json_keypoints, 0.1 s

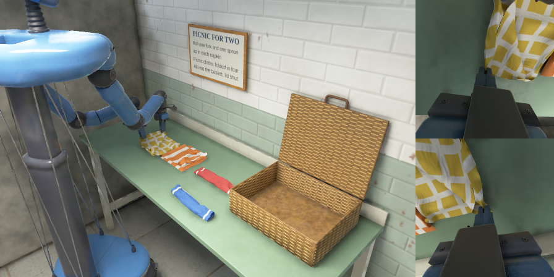R 600 -215 880, 1 3 -100, 61 79 3, 2. L 482 -137 880, 4 -11 -99, -56 -83 7, 4. Base. Camera -1054 -1033 1772, 84 27 -47, 29 -96 -3
{"right": {"points": [598.6, -218.8, 1000.3, 593.4, -224.0, 880.0, 606.8, -206.5, 880.7]}, "left": {"points": [477.2, -123.6, 999.1, 475.6, -147.3, 880.8, 489.1, -127.2, 879.1]}, "base": [0.0, 0.0, 0.000]}

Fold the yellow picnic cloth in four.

{"right": {"points": [586.6, -232.3, 1015.0, 585.2, -234.3, 894.4, 599.8, -216.1, 896.2]}, "left": {"points": [471.4, -128.9, 1014.8, 468.4, -155.9, 897.3, 481.9, -135.5, 894.8]}}
